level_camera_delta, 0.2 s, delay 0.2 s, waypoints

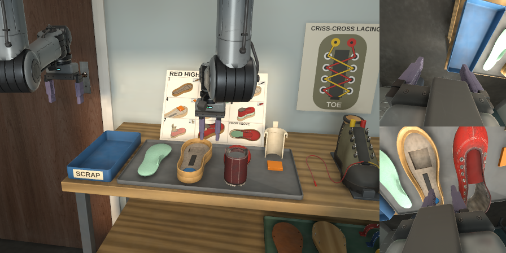R 67 428 1060, 0 100 1, 99 0 -17, 40. L -424 322 1135, 0 100 0, 99 0 -17, 94. Base. Camera 548, 0 35 94, 100 0 0

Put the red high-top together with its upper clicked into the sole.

R610499498499500500528 L500499499 B500500501
